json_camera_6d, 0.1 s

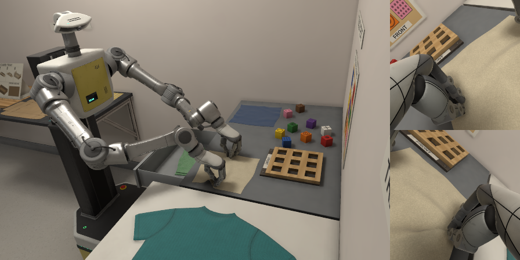R 88 202 1166, 12 88 46, 94 4 -33, 0, tips 18 46 130, 21 54 133, 5 50 132, -11 52 132. L 166 114 1311, 12 88 46, -85 -15 50, 0, tips 16 -34 134, 24 -49 134, 6 -51 134, -11 -51 132. Base. Camera 1528, -11 -88 -47
{"right": {"position": [0.088, 0.202, 1.166], "rotation": [0.307, -0.474, 0.825, 0.944, 0.042, -0.327], "gripper": 0.000, "thumb": [0.018, 0.046, 0.130], "index": [0.021, 0.054, 0.133], "middle": [0.005, 0.050, 0.132], "ring": [-0.011, 0.052, 0.132]}, "left": {"position": [0.166, 0.114, 1.311], "rotation": [-0.506, 0.452, -0.734, -0.854, -0.146, 0.498], "gripper": 0.000, "thumb": [0.016, -0.034, 0.134], "index": [0.024, -0.049, 0.134], "middle": [0.006, -0.051, 0.134], "ring": [-0.011, -0.051, 0.132]}, "base": [0.000, 0.000, 0.000]}

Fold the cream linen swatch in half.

{"right": {"position": [0.088, 0.205, 1.166], "rotation": [0.309, -0.475, 0.824, 0.943, 0.043, -0.329], "gripper": 0.000, "thumb": [0.020, 0.069, 0.118], "index": [0.021, 0.038, 0.126], "middle": [0.006, 0.043, 0.129], "ring": [-0.011, 0.052, 0.132]}, "left": {"position": [0.167, 0.118, 1.313], "rotation": [-0.504, 0.452, -0.736, -0.855, -0.140, 0.500], "gripper": 0.000, "thumb": [0.021, -0.074, 0.116], "index": [0.020, -0.032, 0.125], "middle": [0.005, -0.043, 0.129], "ring": [-0.011, -0.052, 0.132]}, "base": [0.000, 0.000, -0.001]}
